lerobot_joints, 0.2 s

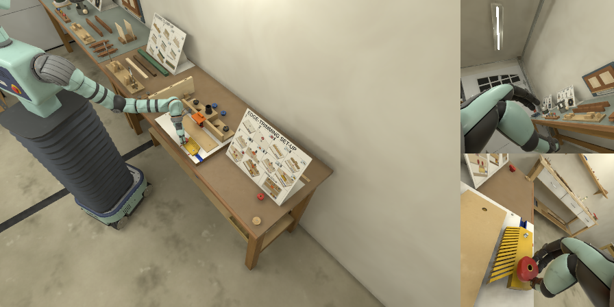R joints 25 11 68 68 -22 -102 117, 239 -624 64, 0 0 -100, -79 -62 1, 13, tips 4 31 102, 20 60 105, 5 53 103. L joints -30 18 46 105 102 -23 -35, 250 620 252, 78 14 -61, -46 -54 -71, 60, tips 12 -3 104, 18 -76 105, 4 -76 105. Torso joints 408. Base. Camera -479 -1295 1182, 54 28 -80, 46 -89 0
{"right_j1.pos": 25.1, "right_j2.pos": 11.2, "right_j3.pos": 67.9, "right_j4.pos": 68.2, "right_j5.pos": -22.3, "right_j6.pos": -102.4, "right_j7.pos": 116.5, "right_grip.pos": 16, "right_thumb_x.pos": 3.7, "right_thumb_y.pos": 30.7, "right_thumb_z.pos": 101.5, "right_index_x.pos": 20.3, "right_index_y.pos": 60.0, "right_index_z.pos": 104.6, "right_middle_x.pos": 5.1, "right_middle_y.pos": 52.5, "right_middle_z.pos": 102.5, "left_j1.pos": -29.7, "left_j2.pos": 17.7, "left_j3.pos": 45.8, "left_j4.pos": 105.4, "left_j5.pos": 102.1, "left_j6.pos": -23.3, "left_j7.pos": -35.2, "left_grip.pos": 75, "left_thumb_x.pos": 12.4, "left_thumb_y.pos": -3.0, "left_thumb_z.pos": 104.1, "left_index_x.pos": 18.0, "left_index_y.pos": -75.7, "left_index_z.pos": 105.3, "left_middle_x.pos": 3.5, "left_middle_y.pos": -76.0, "left_middle_z.pos": 105.4, "t1.pos": 407.6, "forward.pos": 0.0, "left.pos": 0.0, "turn_left.pos": 0.0}

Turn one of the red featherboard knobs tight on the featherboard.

{"right_j1.pos": 30.6, "right_j2.pos": 15.5, "right_j3.pos": 73.9, "right_j4.pos": 59.6, "right_j5.pos": -25.2, "right_j6.pos": -107.5, "right_j7.pos": 130.2, "right_grip.pos": 0, "right_thumb_x.pos": 16.7, "right_thumb_y.pos": 60.7, "right_thumb_z.pos": 86.5, "right_index_x.pos": 17.8, "right_index_y.pos": 40.6, "right_index_z.pos": 98.7, "right_middle_x.pos": 4.1, "right_middle_y.pos": 42.5, "right_middle_z.pos": 98.5, "left_j1.pos": -29.8, "left_j2.pos": 17.8, "left_j3.pos": 45.6, "left_j4.pos": 105.7, "left_j5.pos": 101.6, "left_j6.pos": -23.0, "left_j7.pos": -34.7, "left_grip.pos": 75, "left_thumb_x.pos": 12.5, "left_thumb_y.pos": -2.5, "left_thumb_z.pos": 103.9, "left_index_x.pos": 18.0, "left_index_y.pos": -76.0, "left_index_z.pos": 105.5, "left_middle_x.pos": 3.5, "left_middle_y.pos": -76.7, "left_middle_z.pos": 105.4, "t1.pos": 407.1, "forward.pos": 0.0, "left.pos": 0.0, "turn_left.pos": 0.0}
